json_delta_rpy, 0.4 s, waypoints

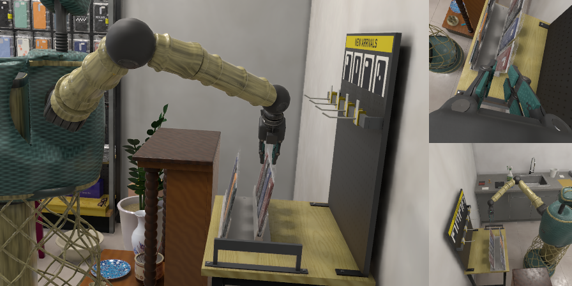R 698 -423 339, 17 47 -87, 94 -34 0, 26. Base. Camera 96 -1779 717, 28 93 -23, 96 -28 5

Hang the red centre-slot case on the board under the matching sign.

{"arm": {"position": {"x": 37.9, "y": 9.8, "z": -46.4}, "rotation": {"roll": 3.2, "pitch": 8.9, "yaw": 0.2}}}
